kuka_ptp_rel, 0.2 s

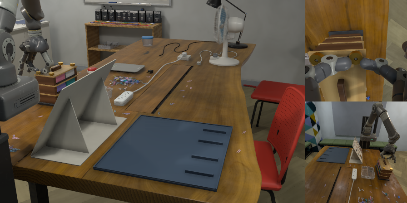R joints -10 36 18 99 -29 54 -63, 580 222 155, 0 0 -100, 12 99 0, 14, tips 0 -20 157, 30 95 176, 0 17 159, -30 97 175. Torso joints 751. Base. Camera -765 -788 609, 89 30 -35, 32 -95 0

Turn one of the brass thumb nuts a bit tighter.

PTP_REL {A1 -3.31, A2 -0.35, A3 -4.21, A4 -0.16, A5 3.52, A6 -0.24, A7 16.83}
GRIP(0.0)
SET_base({forward 0.0, left 0.0, turn_left -0.05})
